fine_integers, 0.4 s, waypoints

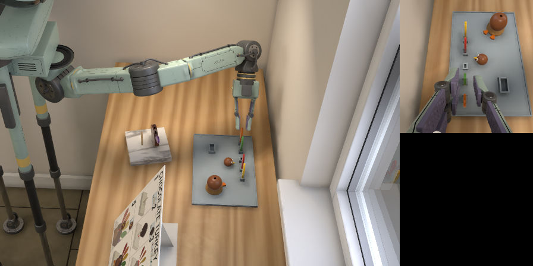R 859 -99 122, 0 -57 -82, -100 -1 1, 22. Base. Camera 669 -1458 1377, 2 72 -69, 100 1 5
85851,-9921,12240,18857,-18658,5785,2200,0,0,0

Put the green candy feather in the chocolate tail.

86109,-11768,7103,18790,-18655,5855,2200,-10,-5,0
